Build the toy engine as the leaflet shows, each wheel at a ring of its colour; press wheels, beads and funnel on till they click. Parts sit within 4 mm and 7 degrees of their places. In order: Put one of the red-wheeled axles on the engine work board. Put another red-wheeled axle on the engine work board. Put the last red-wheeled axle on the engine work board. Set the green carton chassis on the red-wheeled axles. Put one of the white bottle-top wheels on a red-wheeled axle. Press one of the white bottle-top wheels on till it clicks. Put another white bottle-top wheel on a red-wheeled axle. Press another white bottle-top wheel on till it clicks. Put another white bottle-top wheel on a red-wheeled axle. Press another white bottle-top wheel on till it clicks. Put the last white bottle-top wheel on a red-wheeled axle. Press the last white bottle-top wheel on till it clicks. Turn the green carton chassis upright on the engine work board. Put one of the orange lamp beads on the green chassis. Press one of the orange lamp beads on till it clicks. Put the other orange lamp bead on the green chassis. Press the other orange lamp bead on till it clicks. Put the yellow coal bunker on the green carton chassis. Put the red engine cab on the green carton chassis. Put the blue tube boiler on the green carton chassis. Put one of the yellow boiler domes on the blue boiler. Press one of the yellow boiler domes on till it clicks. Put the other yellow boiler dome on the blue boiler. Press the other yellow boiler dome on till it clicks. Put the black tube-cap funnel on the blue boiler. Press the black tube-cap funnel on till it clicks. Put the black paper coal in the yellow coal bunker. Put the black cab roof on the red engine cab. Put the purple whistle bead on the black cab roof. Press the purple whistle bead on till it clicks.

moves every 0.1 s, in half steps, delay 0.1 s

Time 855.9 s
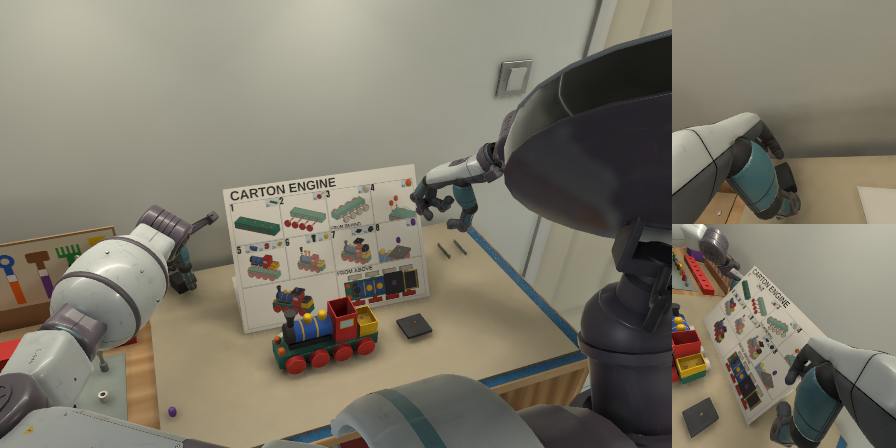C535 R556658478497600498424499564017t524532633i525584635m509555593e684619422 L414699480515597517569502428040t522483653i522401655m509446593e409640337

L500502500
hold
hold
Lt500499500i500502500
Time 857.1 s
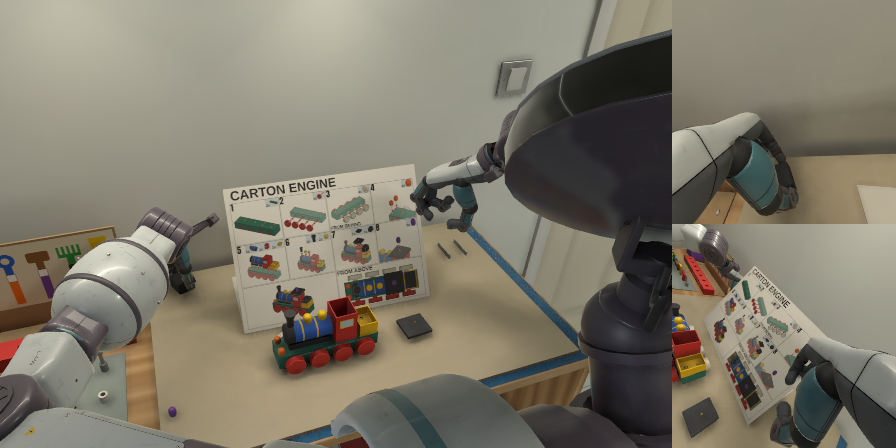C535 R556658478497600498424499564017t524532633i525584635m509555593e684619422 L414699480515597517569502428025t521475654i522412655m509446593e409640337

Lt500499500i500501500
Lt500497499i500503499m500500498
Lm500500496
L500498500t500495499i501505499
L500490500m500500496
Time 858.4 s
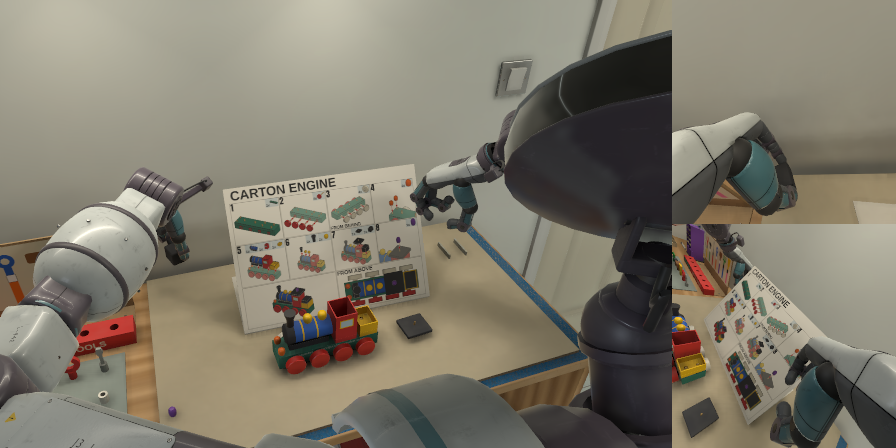C535 R556658478497600498424499564017t524532633i525584635m509555593e684619422 L414672480516597517567502425022t521473653i523415655m509446587e405628337

L505390497499508498500e495458507
L515404489497508499500e495462503
L529418481500506500500e494468497
L548436468500506500500
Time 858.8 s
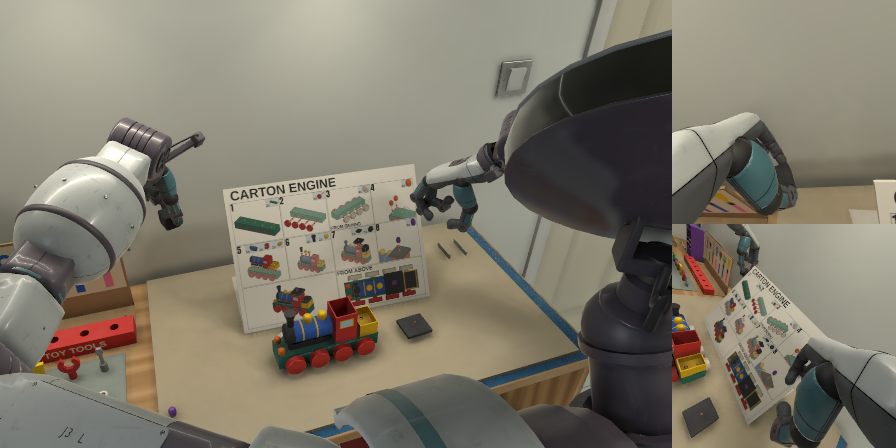C535 R556658478497600498424499564017t524532633i525584635m509555593e684619422 L415653479517597516563501422022t521473653i523415655m509446587e405621337

L565450456500506500500
L580468446500506500500
L588478441499508498500
L593484438497508499500e489494472
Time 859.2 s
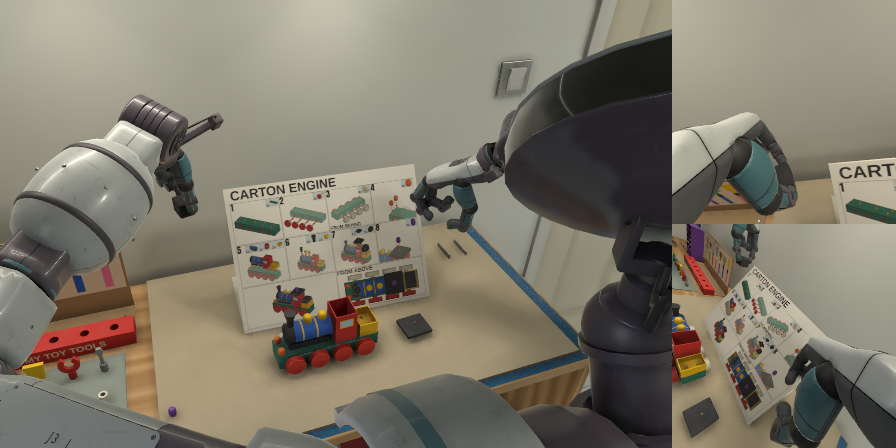C535 R556658478497600498424499564017t524532633i525584635m509555593e684619422 L428641471517597516560503420022t521473653i523415655m509446587e402618333

L595484437497508499500e492488482
L595484437499506498500e494490485
L595484437499506498500e496494489
L595484437499508498500e499494494
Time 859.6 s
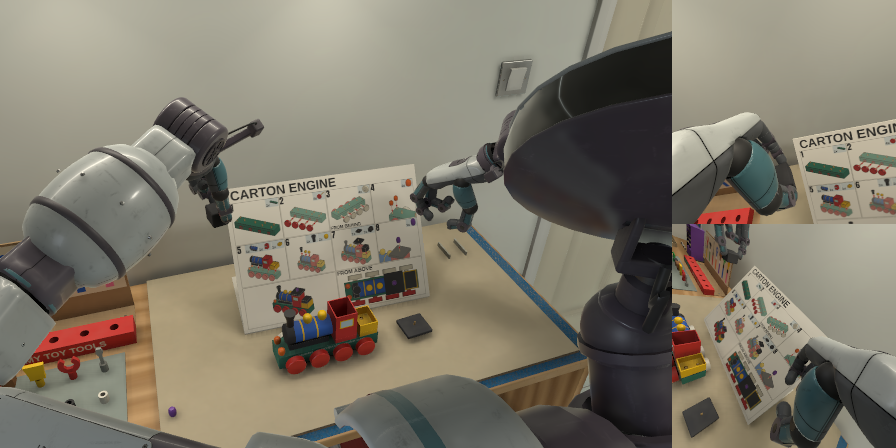C535 R556658478497600498424499564017t524532633i525584635m509555593e684619422 L448638457518597515556503417022t521473653i523415655m509446587e400617328

L593484438497508499500e501494502
L594486440497508499500e499494507
L596488443e504494519
L598494454499506498500e512498533
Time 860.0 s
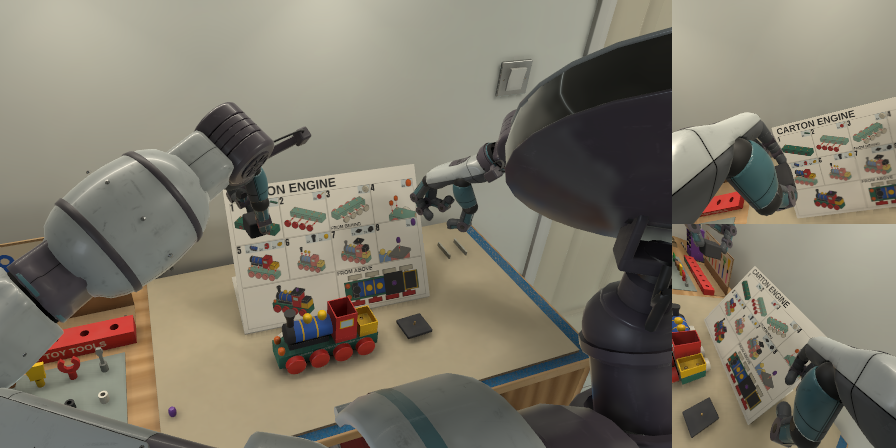C535 R556658478497600498424499564017t524532633i525584635m509555593e684619422 L467634444518597514552503414022t521473653i523415655m509446587e400615328

L601496471499508498500e518498547
L603510487497508499500e527506568
L605514503497508499500e534508580
L606524516499508498500t501497500i500503500m500500499e541514585
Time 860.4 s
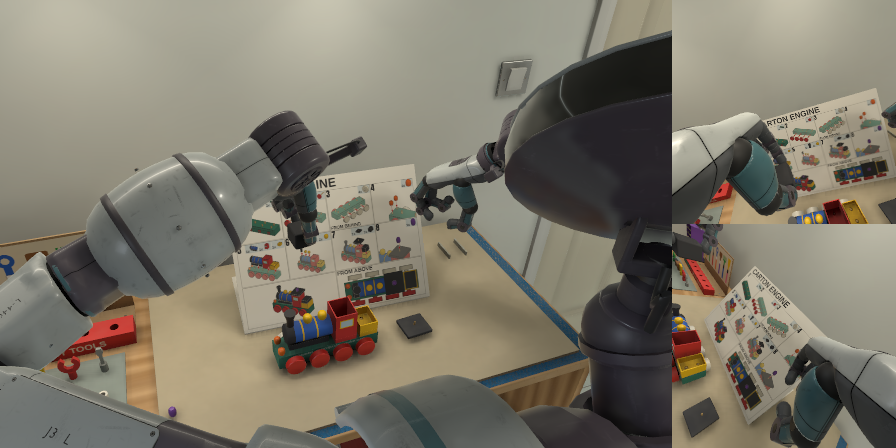C535 R556657478497600498424499564017t524532633i525584635m509555593e684619422 L488633437519597513548503412022t521473653i523415655m509446587e404616337

L601532523499506498500e549518587
L588544521499506498500e545526571
L572558517500508500500e535532549
L548574512500508500500e523542524
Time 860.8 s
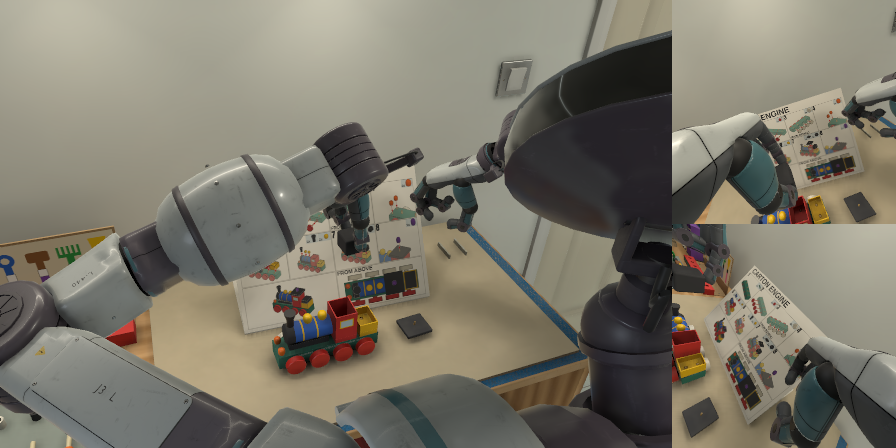C535 R556658478497600498424499564017t524532633i525584635m509555593e684619422 L509640440520597511543502410022t522473653i523415655m509446586e413619354

L530588508502506499500e512550505
L514600504502506499500e503556485
L504608500502506499500e497556474
L499598498502504499500
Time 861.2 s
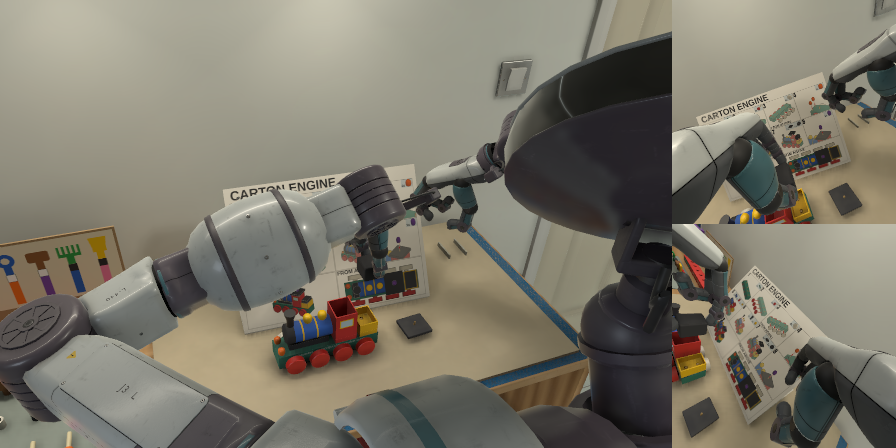C535 R556658478497600498424499564017t524532633i525584635m509555593e684619422 L517658442520597511539502408022t522473653i523415655m509446586e417629357

L499586498500504500500
L498560501
L498542501
L500522500
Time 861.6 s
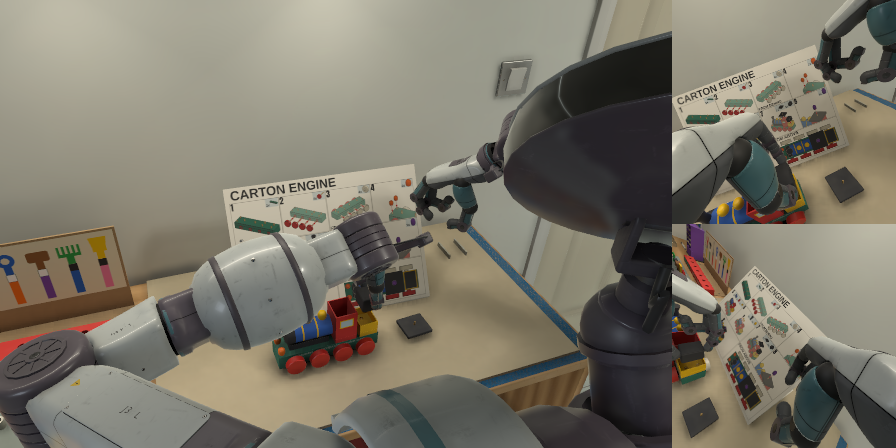C535 R556658478497600498424499564017t524532633i525584635m509555593e684619422 L517677442521597510536502407022t522473653i523415655m509446586e416640352

L500510500
hold
hold
hold
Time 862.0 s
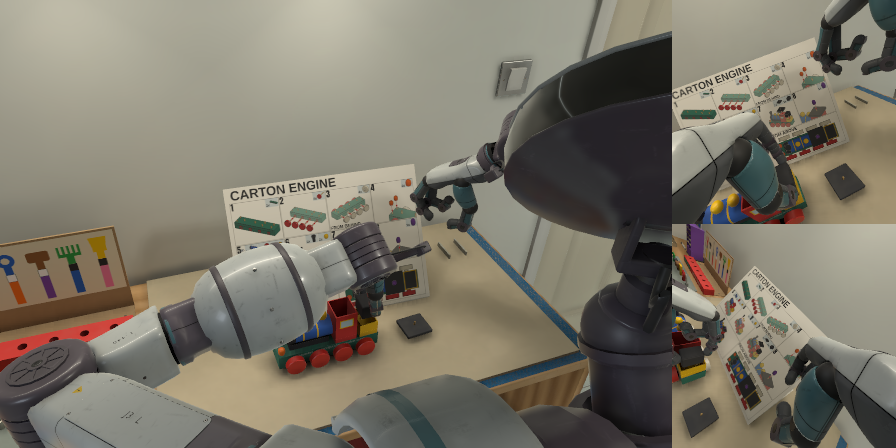C535 R556658478497600498424499564017t524532633i525584635m509555593e684619422 L517679442521597510536502407022t522473653i523415655m509446586e417640351

L497504499501498502500
L497508499501496502500e502496503
L499510498499496503500
L500508500
L500510500
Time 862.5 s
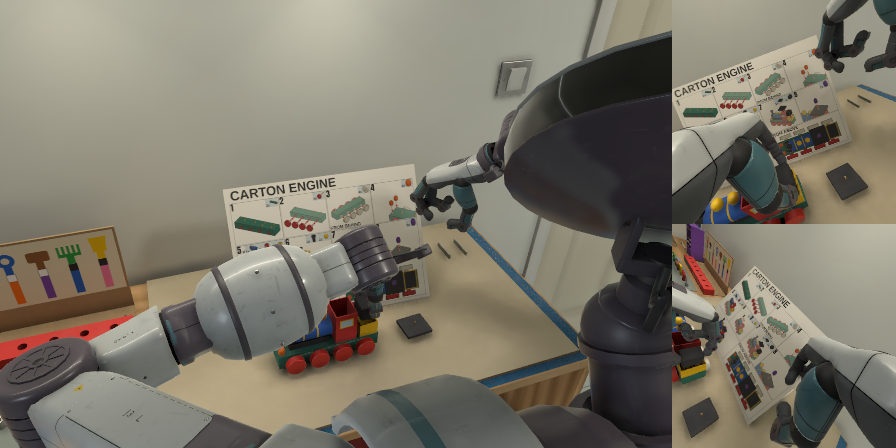C535 R556658478497600498424499564017t524532633i525584635m509555593e684619422 L516681442519598511538503408022t522473653i523415655m509446586e417640352

L498508501
L500508500
L500508500
L500510500
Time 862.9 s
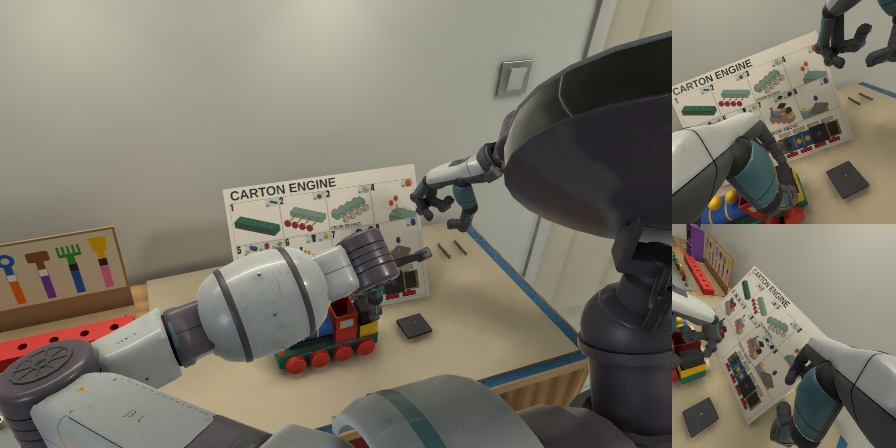C535 R556658478497600498424499564017t524532633i525584635m509555593e684619422 L516682442519598511538503408022t522473653i523415655m509446586e417641352

L500510500
L500510500
L500508500
L500508500
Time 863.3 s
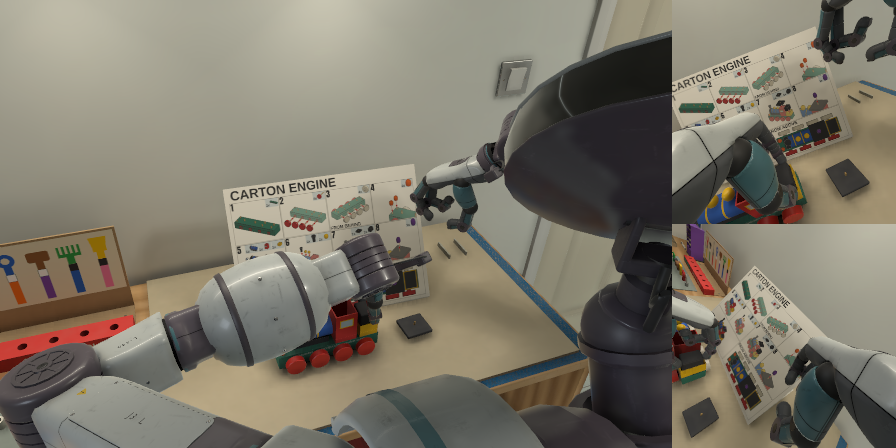C535 R556658478497600498424499564017t524532633i525584635m509555593e684619422 L516685442519598511538503408022t522473653i523415655m509446586e417642351

L500508500
L500506500
hold
hold
